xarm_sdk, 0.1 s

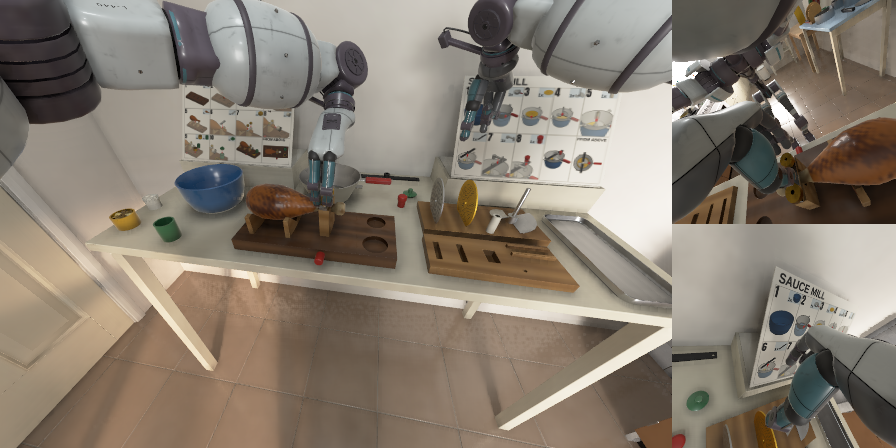R 889 -370 242, -1 -1 -100, 64 -77 0, 59, tips 21 4 153, 21 112 155, 9 54 93. L 710 25 151, -3 4 -100, 100 -8 -3, 33, tips 21 -31 153, 34 -85 155, 9 -85 154. Base. Head 0 36. Camera 265 -1 393, 80 0 -59, 0 -100 0
right.set_servo_cartesian([889.0, -370.1, 241.8, 179.8, 0.6, 39.5])
right.set_gripper_position(420)
right.move_thumb(21.5, 3.7, 153.4)
right.move_index(20.9, 111.7, 154.6)
right.move_middle(8.8, 54.0, 93.2)
left.set_servo_cartesian([709.7, 24.7, 151.3, -178.1, -1.9, 85.4])
left.set_gripper_position(239)
left.move_thumb(21.4, -31.2, 153.0)
left.move_index(34.0, -85.1, 154.9)
left.move_middle(9.0, -85.0, 154.3)
base.move(0.0, 0.0, 0.0)
head.move(0.0, 36.5)

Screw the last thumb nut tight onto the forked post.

right.set_servo_cartesian([888.8, -368.8, 242.0, 179.8, 0.7, 39.5])
right.set_gripper_position(419)
right.move_thumb(21.5, 4.0, 153.4)
right.move_index(21.0, 111.9, 154.6)
right.move_middle(8.8, 53.9, 92.5)
left.set_servo_cartesian([708.6, 27.5, 157.3, -178.6, -2.3, 112.4])
left.set_gripper_position(244)
left.move_thumb(21.6, -30.1, 153.1)
left.move_index(34.0, -85.2, 154.9)
left.move_middle(9.0, -84.9, 154.3)
base.move(0.1, 0.0, 0.0)
